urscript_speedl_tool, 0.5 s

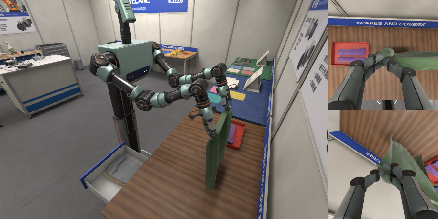R 224 485 530, 33 92 -22, -6 26 97, 0, tips 0 -6 146, 12 6 147, -12 5 147. L 381 484 756, 33 92 -23, -57 0 -82, 0, tips 0 6 146, 12 -6 146, -12 -8 148. Base. Camera 1716, -1 55 84, 100 2 0

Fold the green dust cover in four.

speedl(in_tool([0.060, 0.050, 0.057, -0.07, 0.06, 0.00]), a=5) # right
rq_move(255) # right
set_thumb([0.000, 0.000, 0.000]) # right
set_index([0.000, 0.000, 0.000]) # right
set_middle([0.000, 0.000, 0.000]) # right
speedl(in_tool([-0.081, 0.001, 0.056, -0.03, -0.08, -0.01]), a=5) # left
rq_move(255) # left
set_thumb([0.000, 0.000, 0.000]) # left
set_index([0.000, 0.000, 0.000]) # left
set_middle([0.000, 0.000, 0.000]) # left
set_base([0.000, 0.000, 0.000])
